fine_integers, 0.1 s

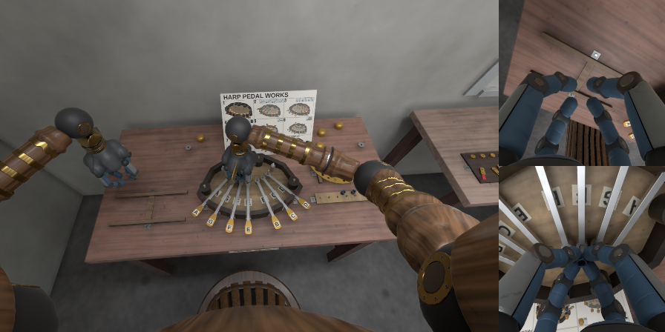R 567 -5 115, -1 0 -100, 88 48 0, 12, tips 0 -16 179, 16 0 179, 0 16 179, -16 -1 179. L 552 423 197, 0 0 -100, 96 -29 0, 27, tips 0 23 179, 23 0 179, 0 -23 178, -24 0 179. Base. Head -4 58. Camera 105 -2 934, 52 -4 -85, -8 -100 0
56749,-479,11494,-16022,-26952,2,1216,0,-1593,17905,1597,28,17885,-33,1583,17945,-1603,-76,17900,55195,42265,19717,-25248,-18689,0,2701,0,2345,17862,2332,-1,17882,14,-2316,17838,-2381,41,17867,0,0,0,-765,10134

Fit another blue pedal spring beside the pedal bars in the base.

56693,-460,10545,-16021,-26943,-1,0,0,-1145,17689,989,-44,17580,48,814,17573,-957,-36,17556,55211,42291,19695,-25246,-18686,-3,2752,0,2291,17813,2293,-25,17820,4,-2352,17855,-2325,29,17882,-1,0,2,-768,10135
